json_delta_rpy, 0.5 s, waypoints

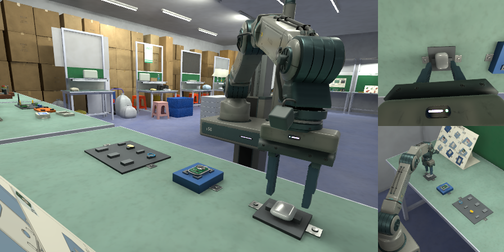R 589 440 51, 1 -1 -100, 9 -100 1, 48. Camera 954 540 240, -71 -67 -22, -69 72 3

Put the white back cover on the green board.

{"arm": {"position": {"x": -1.0, "y": -3.2, "z": -26.4}, "rotation": {"roll": 0.1, "pitch": -0.1, "yaw": 0.0}}}
